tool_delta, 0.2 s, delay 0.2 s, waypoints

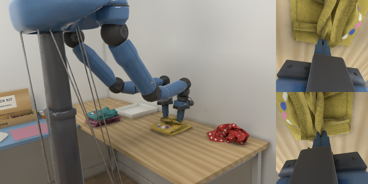R 219 499 1489, -15 99 2, 81 11 58, 4. L 143 499 1592, -2 99 -15, -81 -11 -58, 2. Base. Camera 1368, -1 20 98, 100 7 0

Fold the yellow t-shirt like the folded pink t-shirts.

R498523526509500501496 L498476525490500499498 B500500500
